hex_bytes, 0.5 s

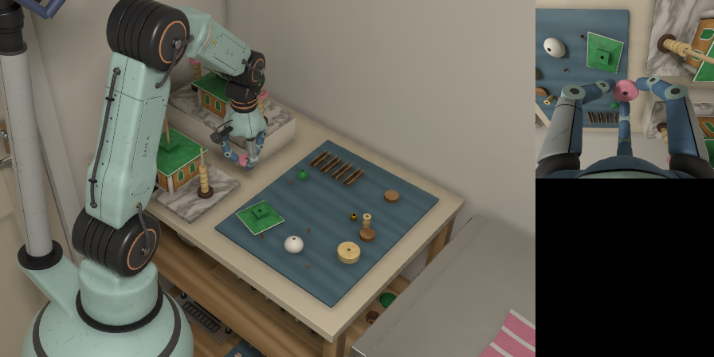R -49 1022 1190, 1 100 0, -33 0 94, 35, tips 0 -23 146, 23 13 146, -23 13 146. Base. Camera 1180, 0 67 74, 100 0 0

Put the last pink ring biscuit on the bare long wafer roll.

BE0A8B64F800800800DB5800800800800800800800800800800800800
